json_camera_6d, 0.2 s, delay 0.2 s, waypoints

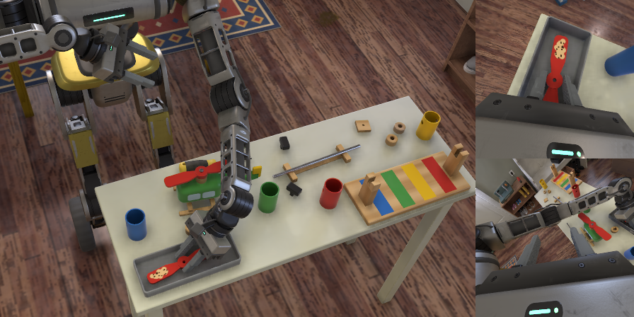R -195 -197 1322, 78 26 57, -4 93 -37, 60. L -127 244 1425, -60 70 39, -51 -71 49, 31. Base. Camera 1308, 7 -60 -79
{"right": {"position": [-0.195, -0.197, 1.322], "rotation": [0.628, -0.260, -0.733, -0.043, 0.929, -0.366], "gripper": 0.060}, "left": {"position": [-0.127, 0.244, 1.425], "rotation": [-0.619, -0.101, -0.779, -0.507, -0.706, 0.495], "gripper": 0.031}, "base": [0.000, 0.000, 0.000]}

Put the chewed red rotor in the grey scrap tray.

{"right": {"position": [-0.195, -0.197, 1.322], "rotation": [0.629, -0.260, -0.733, -0.043, 0.930, -0.366], "gripper": 0.060}, "left": {"position": [-0.127, 0.245, 1.426], "rotation": [-0.620, -0.100, -0.778, -0.508, -0.705, 0.495], "gripper": 0.043}, "base": [0.000, 0.000, 0.000]}
